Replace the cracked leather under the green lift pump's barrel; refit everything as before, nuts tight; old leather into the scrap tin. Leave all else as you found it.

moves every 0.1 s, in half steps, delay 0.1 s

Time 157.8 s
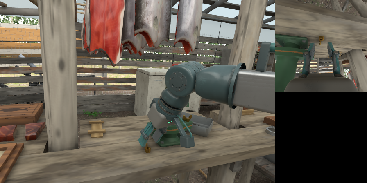C513 R513562364475588540416500446040e546512324

R500526500
R500512500500500500503
R500502500500500500503
R500500500500500500503
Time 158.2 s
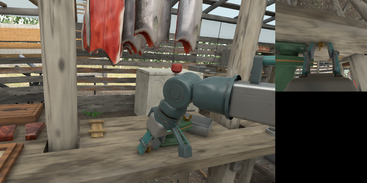C513 R513568364475588540416500446040e545516325

hold
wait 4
R500500500500500500469
hold
hold
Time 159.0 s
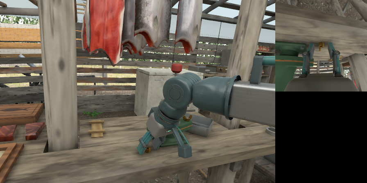C513 R513568364475588540416500446043e545516325

hold
hold
hold
R500500500500500500494
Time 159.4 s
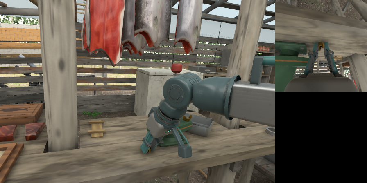C513 R513568364475588540416500446016e545516325

hold
R500488500500500500494
R500466500
R504438505500506500500
